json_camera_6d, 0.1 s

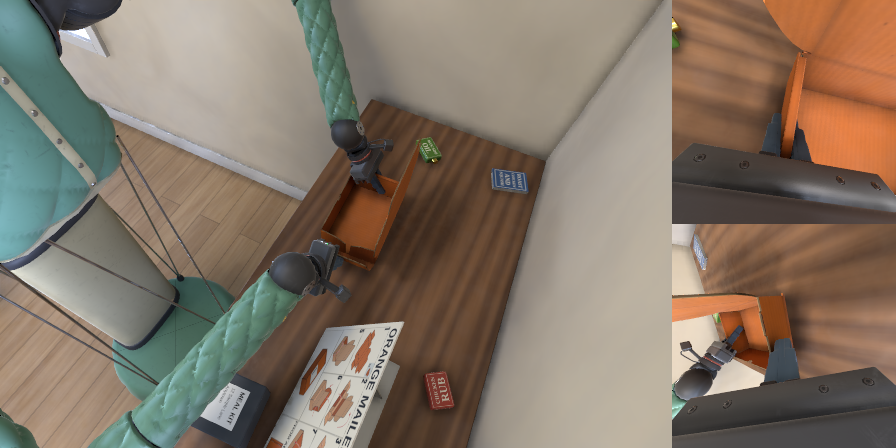R 3 89 923, 41 -4 91, -29 94 17, 0. L 136 -107 1152, 51 65 57, -41 76 -50, 9. Base. Camera 1801, 3 -53 -85
{"right": {"position": [0.003, 0.089, 0.923], "rotation": [0.866, 0.334, -0.373, -0.291, 0.942, 0.166], "gripper": 0.000}, "left": {"position": [0.136, -0.107, 1.152], "rotation": [0.758, -0.014, -0.652, -0.413, 0.764, -0.496], "gripper": 0.009}, "base": [0.000, 0.000, 0.000]}

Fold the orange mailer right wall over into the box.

{"right": {"position": [0.008, 0.081, 0.926], "rotation": [0.869, 0.328, -0.372, -0.288, 0.944, 0.159], "gripper": 0.000}, "left": {"position": [0.138, -0.104, 1.156], "rotation": [0.736, -0.038, -0.675, -0.415, 0.764, -0.495], "gripper": 0.008}, "base": [0.000, 0.000, 0.000]}
